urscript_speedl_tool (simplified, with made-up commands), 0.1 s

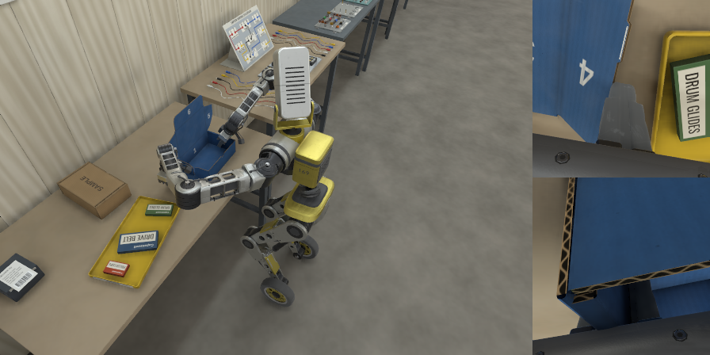R -198 1176 1375, -42 89 18, -43 -1 -90, 13. L -369 1132 1021, 0 100 -1, -44 -1 -90, 0. Base. Camera 1199, 2 72 70, 100 -3 0

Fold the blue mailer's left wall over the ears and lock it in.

right: speedl(in_tool([0.000, 0.000, 0.000, 0.00, 0.00, 0.00]), a=5)
right: rq_move(225)
left: speedl(in_tool([0.000, 0.000, 0.000, 0.00, 0.00, 0.00]), a=5)
left: rq_move(254)
set_base([0.000, 0.000, 0.00])
